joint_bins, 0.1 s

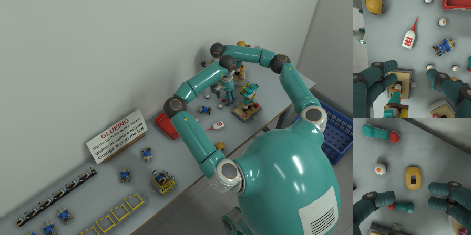R joints 118 49 -76 67 -85 93 -81, 633 -142 61, -2 -1 -100, 58 -81 0, 44, tips 0 -31 129, 12 29 130, -12 30 130. L joints 135 38 -72 92 -72 97 96, 449 -43 180, 0 0 -100, 99 16 0, 44, tips 0 31 146, 12 -30 147, -12 -30 147. Torso joints 337. Base. Camera -365 696 1475, 52 -31 -80, -54 -84 -3

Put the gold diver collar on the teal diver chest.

128 128 128 128 128 128 128 88 128 128 128 128 128 128 128 128 128 128 128 128 128 128 128 128 89 128 128 128 128 128 128 128 128 128 128 128 128 128
